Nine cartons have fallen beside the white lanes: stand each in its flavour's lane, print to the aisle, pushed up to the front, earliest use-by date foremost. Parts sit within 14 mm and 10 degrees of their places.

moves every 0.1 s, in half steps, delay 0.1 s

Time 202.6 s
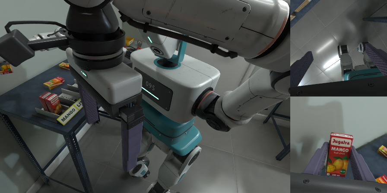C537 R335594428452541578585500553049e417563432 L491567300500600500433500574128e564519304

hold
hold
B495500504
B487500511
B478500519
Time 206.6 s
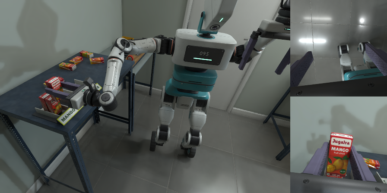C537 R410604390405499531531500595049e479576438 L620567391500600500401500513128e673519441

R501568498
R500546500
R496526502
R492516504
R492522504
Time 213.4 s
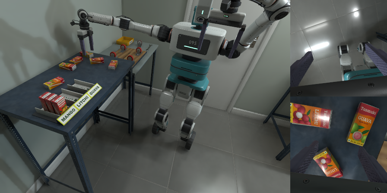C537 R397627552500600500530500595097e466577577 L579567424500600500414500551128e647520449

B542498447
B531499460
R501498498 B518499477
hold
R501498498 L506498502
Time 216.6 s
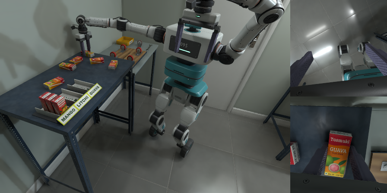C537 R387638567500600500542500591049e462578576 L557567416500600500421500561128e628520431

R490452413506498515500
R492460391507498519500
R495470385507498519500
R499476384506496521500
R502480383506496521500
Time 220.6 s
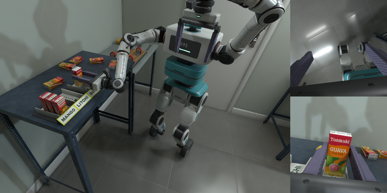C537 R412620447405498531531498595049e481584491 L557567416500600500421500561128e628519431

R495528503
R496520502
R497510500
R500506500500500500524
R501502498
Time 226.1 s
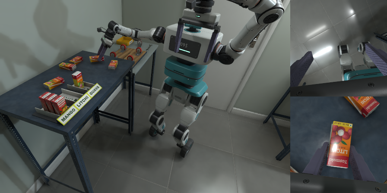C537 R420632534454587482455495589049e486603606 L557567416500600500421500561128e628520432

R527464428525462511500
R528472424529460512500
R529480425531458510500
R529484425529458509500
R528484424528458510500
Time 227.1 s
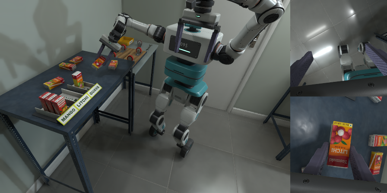C537 R435622493449585492415450515049e462567573 L557567416500600500421500561128e628520432

R529486425532458506500
R530486424530458505500
R528486424529458506500
R528488424530460505500
R529488425531460503500
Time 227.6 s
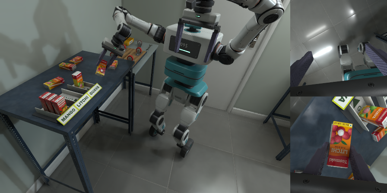C537 R442619474447584497420448470049e461556551 L557567416500600500421500561128e628520432

R529488425531458503500e522470412
R529486425530458505500e528474414
R529486425531460503500e531482414
R528486424531460503500
R528486424533458502500
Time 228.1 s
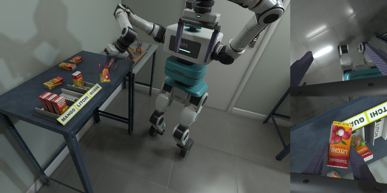C537 R451615450444583503445465424049e470549521 L557567416500600500421500561128e628519432

R528488427533458502500
R528488424531460500500
R528488427531462500500
R526488433528464500500
R518490447523472501500
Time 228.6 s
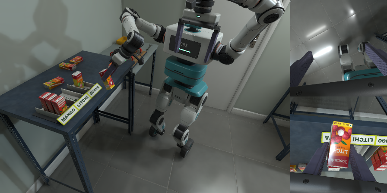C537 R459612430443582508477493403049e484551499 L557567416500600500421500561128e628519432

R511494468516482500500
R504496485507490501500
hold
hold
hold
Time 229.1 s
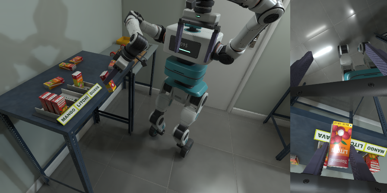C537 R461611426442581509486501401049e488552494 L557567416500600500421500561128e628519431

B508500496
B521500488
B536499479
B548499473
B555499469
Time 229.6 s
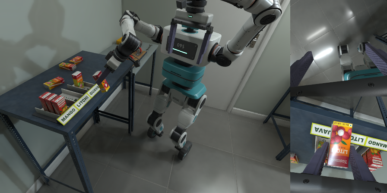C537 R446611422442581512481500402049e478552489 L542567407500600500424500566128e614519418

B556498468
L499500502 B553498469
B547499473
B536499479
B522499487
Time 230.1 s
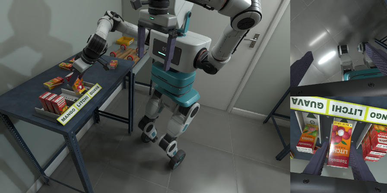C537 R418611417444581518470501405049e457552480 L511567391500600500432500573128e584519395

L506498502 B508500496
hold
hold
hold
hold
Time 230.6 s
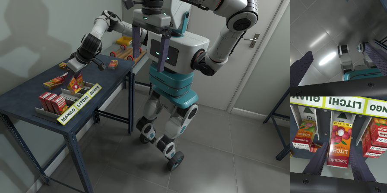C537 R417611417444581518469500405049e455552480 L510567391500600500433500574128e582519394

hold
hold
R493502502504500508500
R485506506506500518500
R478512508508500525500
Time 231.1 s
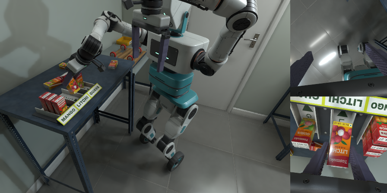C537 R415612418439577520469501405049e456553479 L510567391500600500433500574128e582519394

R472514508510500532500
R469514508512500536500
R469510508513500534500
R478506508509500526500
R486508504504498517500
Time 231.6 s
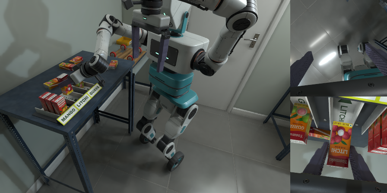C537 R407615420419553527469501405049e459556473 L510567390500600500433500574128e582519394

R492518504504500508500
R493528502
R494534500500500500500
R493536502
R495528503
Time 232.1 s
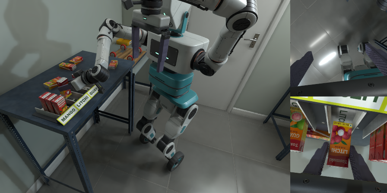C537 R405623420417549527469501405049e458561472 L510567391500600500433500574128e582519394

R496520502
R499510502
R500506500500500500524
hold
hold
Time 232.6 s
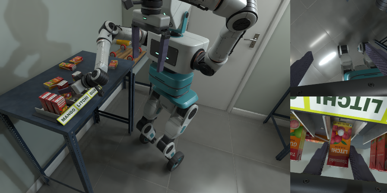C537 R404626421417549527469501405049e458563471 L510567391500600500433500574128e582519394

hold
hold
hold
hold
hold
R503478500
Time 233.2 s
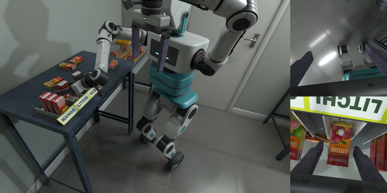C537 R404626421417549527469501405073e458563471 L510567391500600500433500574128e582519394

R504452501498500499500
R498428512490502497500
R484420525480504496500
R466442547468508494500
R453472562458510491500
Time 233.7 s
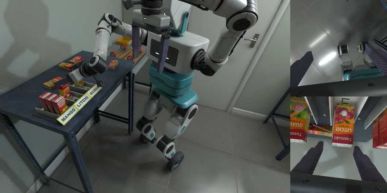C537 R402610424419554523467491406073e453551484 L510567390500600500433500574128e582519394

R448492571454514490500
R451504574453516487500
R455512575456516487500
R457516579458516485500
R461520580457518482500
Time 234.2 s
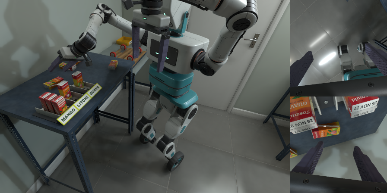C537 R389610445428569506452458423073e440550518 L510567391500600500433500574128e582519394

R463520581459518481500
R469518584461520481500e499534619
R472518586461522481500e508538614
R476518587463522479500
R480518588465522476500
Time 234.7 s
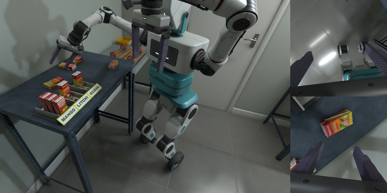C537 R380615468442580488431444454073e440562551 L510567391500600500433500574128e582519394

R485518589467522474500
R486516591467522474500
R491516592469522474500
R495516593472522471500
R499516594473524470500
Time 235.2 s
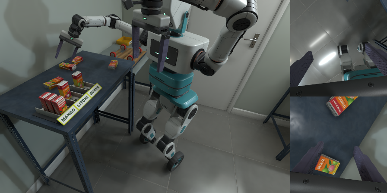C537 R376620493459587472412454488073e449577573 L510567391500600500433500574128e582519394

R502516596473524470500
R505518596476522469500
R508518596479522469500
R512518594482522469500
R512518588483520470500
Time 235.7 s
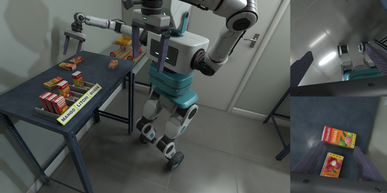C537 R378624520477588458403483517073e457587583 L510567391500600500433500574128e582519394

R510516566488514477500
R508514541493510486500
R504508519498506493500
hold
hold
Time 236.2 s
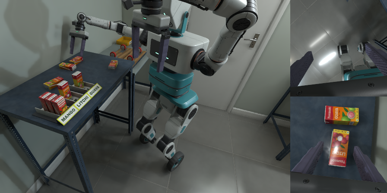C537 R380628533486586451404500528073e459588584 L510567391500600500433500574128e582519394

hold
R498520499e501510498
R497540500
R497542500
R500538500
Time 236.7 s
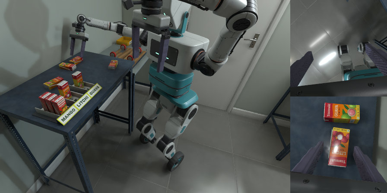C537 R379633533486587452404500528073e460590584 L510567391500600500433500574128e582519394

R500530500
R500520500
R500512500
R500508500500498500474
hold
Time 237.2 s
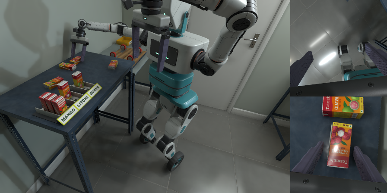C537 R379639533486587452404500528073e461591585 L510567391500600500433500574128e582519394

hold
hold
hold
hold
hold
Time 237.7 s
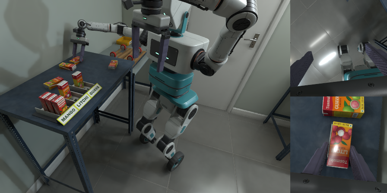C537 R379640533487587452404500527049e460590585 L510567391500600500433500574128e582519394

hold
R500476500
R501450496502500501500
R499426476504496508500
R499414455508492515500
R498424431513486522500
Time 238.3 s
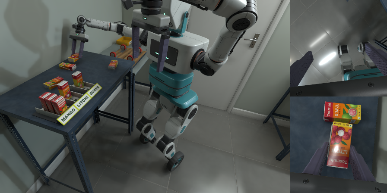C537 R379628529484587454403495525049e458588583 L510567391500600500433500574128e582519394

R498442412516480527500
R500456403520478530500
R503464403520478530500
R506470403522478529500
R509474403525478529500e471454460
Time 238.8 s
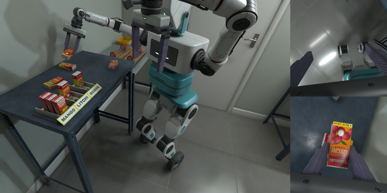C537 R379614505468588465406467503049e451579576 L510567391500600500433500574128e582519394

R514478402525478529500e469446450
R518476405526478528500
R519478406528476526500
R523480407529476525500
R528478408532478524500
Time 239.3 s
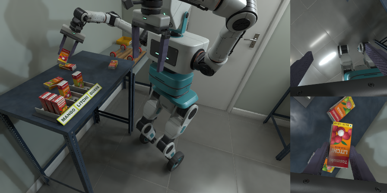C537 R384608478450585480420447471049e442563558 L510567391500600500433500574128e582520394

R531476411533480523500e485436401
R534476413534480521500e493436394
R535476415534480521500e501444388
R543478416537480518500
R546476418540480518500
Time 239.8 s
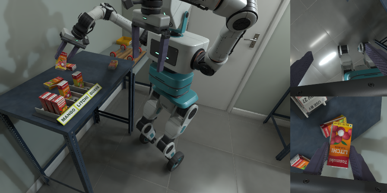C537 R393602453436576497441447439049e441547527 L510567391500600500433500574128e582519394

R548474418540480518500
R551476420540482515500
R552486423542484515500
R553498425542486515500
R549520429544486513500
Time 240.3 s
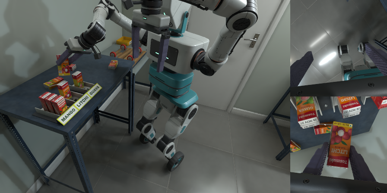C537 R407596431424564513460470413049e453542493 L510567391500600500433500574128e582519394

R544540435543486511500
R527564449538490508500
R513578466529494506500
R499570486516496503500
R490548499
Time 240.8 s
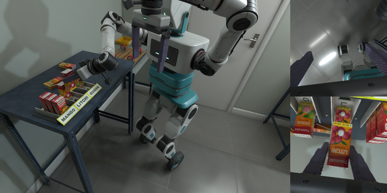C537 R415612417418550527469500405049e463556470 L510567390500600500433500574128e582519394

R492522504
R497506500
hold
hold
R499512502
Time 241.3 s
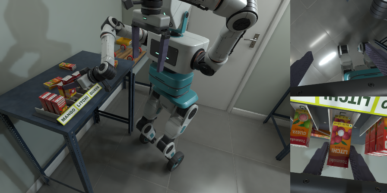C537 R414616418418550526470500405049e462557470 L510567390500600500433500574128e582519394

R499526502
R496536502
R494536500
R494528500
R496520502
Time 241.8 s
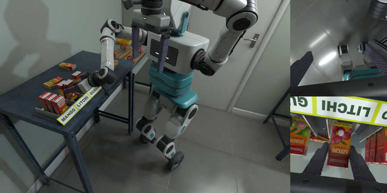C537 R413624418418550526470500405049e461562469 L510567391500600500433500574128e582519394

R499510502
R499506502501500498524
hold
R500502500500500500500
hold
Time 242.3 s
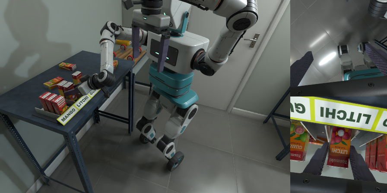C537 R412626418418550527470501405049e460563469 L510567391500600500433500574128e582519394

hold
hold
hold
hold
R504476498
R507448498
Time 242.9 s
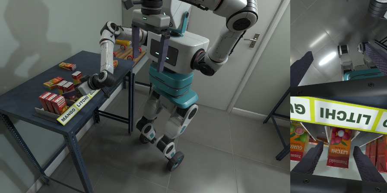C537 R412626418418550527470501405073e461562469 L510567391500600500433500574128e582519394

R502424504487502500500
R495414512474506499500
R483432520459510499500
R474462525449512496500
R465484528444514492500
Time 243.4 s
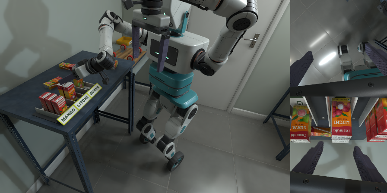C537 R411608421419556518465478409073e454549483 L510567391500600500433500574128e582519394

R464496530444516492500e456484586
R466504531445518490500
R466508531445520488500
R464508530448520485500
R465508528447520482500
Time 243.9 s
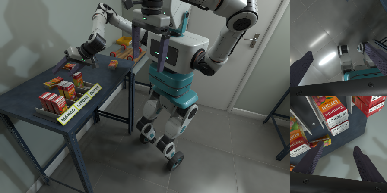C537 R401607429427568497447440440073e443549508 L510567391500600500433500574128e582519394

R465508528449522480500
R466508531450522479500
R466510531453522476500
R466508531454524474500
R467508530455524473500
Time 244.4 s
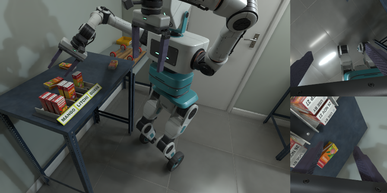C537 R391610438439576476425435485073e437558531 L510567391500600500433500574128e582519394

R467508530456524471500
R466508531457524467500e502530559
R466510531459524465500e506526555
R469520531462526465500
R469532531463526463500
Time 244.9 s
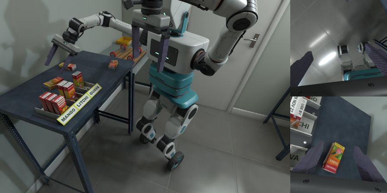C537 R383612445454578458411460524073e437565545 L510567391500600500433500574128e582519394

R470546530467522464500
R472556526473520467500
R483554517482514477500
R494546508492506491500
R499526502
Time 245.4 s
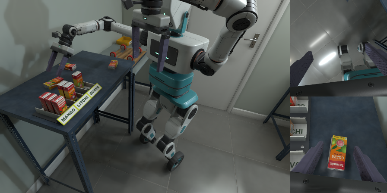C537 R375626453469577444412499548073e438575553 L510567391500600500433500574128e582519394

hold
hold
R500518500
R499538502
R499544502
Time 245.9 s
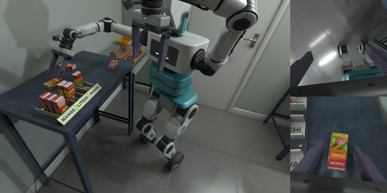C537 R375630453469577444413499548073e438577553 L510567391500600500433500574128e582519394

R499538502
R500528500
R500522500
R500514500
R500508500500500500474
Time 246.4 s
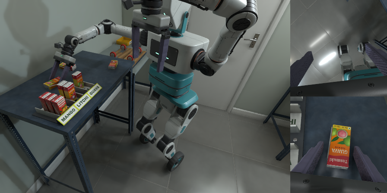C537 R375639453469577444413499548073e437579553 L510567391500600500433500574128e582519394

hold
hold
hold
hold
hold
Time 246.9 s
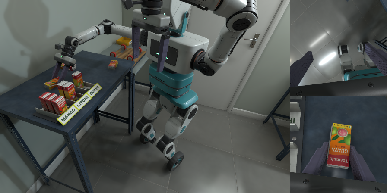C537 R375640453469577444413499548049e437579553 L510567391500600500433500574128e582519394

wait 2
R500476500
R500446500
R500414497502498501500e501470496
R502396494505496504500
R506392481512490513500
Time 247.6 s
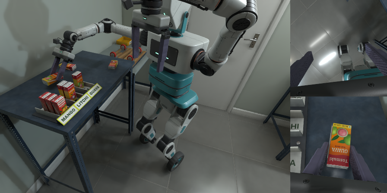C537 R375626453469577445412498548049e438574552 L510567391500600500433500574128e582519394

R510402472520484522500
R514422465528478532500
R518442463534474534500
R523460464535472533500e500454448
R527474468538472532500
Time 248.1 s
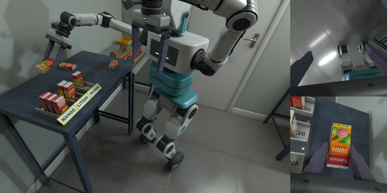C537 R379604444458580457409466525049e437562540 L510567391500600500433500574128e582519394

R532482472539472531500
R536486476539472528500
R539486478542472525500
R544486482545472525500
R548484486544472522500
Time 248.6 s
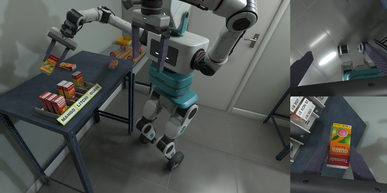C537 R389599437445580476421441482049e439552526 L510567391500600500433500574128e582519394

R550486490546474520500
R553484493547474516500e525460448
R558484497548474514500
R561484502549474513500
R566486506549476510500
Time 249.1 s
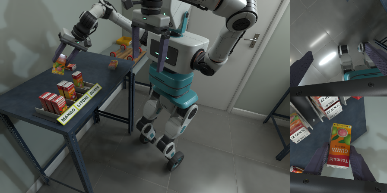C537 R404595435435576496443447437049e446542512 L510567390500600500433500574128e582519394

R566494509549476507500
R565506513550476506500
R557530519550478506500
R550554524547482503500
R533576526541486501500
